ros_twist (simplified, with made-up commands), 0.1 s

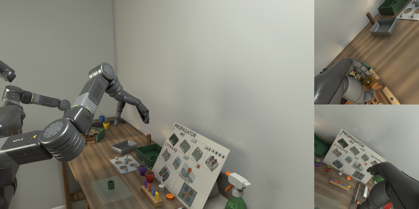R 524 -140 383, 0 0 -100, 100 9 0, 96, tips 15 -12 123, 21 106 124, 4 106 125, -13 107 122, -28 104 102. L 334 627 84, -1 0 -100, -100 2 1, 35, tips 16 -23 124, 23 -73 126, 6 -72 126, -10 -41 59, -22 -40 54. Base. Camera 343 -1152 713, 27 93 -25, 96 -28 -1

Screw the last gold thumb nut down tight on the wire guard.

right_twist: {linear: {x: 0.000, y: 0.000, z: 0.000}, angular: {x: 0.00, y: 0.00, z: 0.00}}
right_gripper: {position: 0.096}
right_thumb: {thumb_x: 0.000, thumb_y: 0.000, thumb_z: 0.000}
right_index: {index_x: 0.000, index_y: 0.000, index_z: 0.000}
right_middle: {middle_x: 0.000, middle_y: 0.000, middle_z: 0.000}
right_ring: {ring_x: 0.000, ring_y: 0.000, ring_z: 0.000}
right_little: {little_x: 0.000, little_y: 0.000, little_z: 0.000}
left_twist: {linear: {x: -0.001, y: 0.004, z: -0.004}, angular: {x: 0.00, y: 0.03, z: 0.96}}
left_gripper: {position: 0.037}
left_thumb: {thumb_x: 0.000, thumb_y: 0.000, thumb_z: 0.000}
left_index: {index_x: 0.000, index_y: 0.000, index_z: 0.000}
left_middle: {middle_x: 0.000, middle_y: 0.000, middle_z: 0.000}
left_ring: {ring_x: 0.000, ring_y: 0.003, ring_z: 0.026}
left_little: {little_x: 0.006, little_y: 0.005, little_z: 0.018}
cmd_vel: {linear: {x: 0.000, y: 0.000}, angular: {z: 0.00}}
